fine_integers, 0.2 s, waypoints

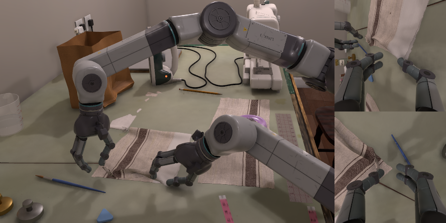R 789 -481 47, 12 0 -99, 99 5 12, 26, tips 0 -22 145, 12 21 147, -12 21 146. L 664 -331 32, 40 -62 -67, -60 37 -71, 31, tips 0 25 145, 12 -24 147, -12 -24 146. Camera 1016 283 564, -47 -76 -44, -83 55 -6
78945,-48057,4670,21081,22078,1328,2575,0,-2198,14548,1152,2097,14658,-1151,2077,14647,66411,-33053,3179,-11800,25128,-12247,3137,0,2467,14550,1152,-2357,14699,-1151,-2404,14637

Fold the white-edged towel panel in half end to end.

77567,-47865,4539,21010,22145,1370,2591,0,-2206,14543,1152,2110,14653,-1151,2091,14642,66436,-33090,3057,-11905,25179,-12270,3509,0,2793,14642,1151,-2345,14704,-1151,-2415,14631
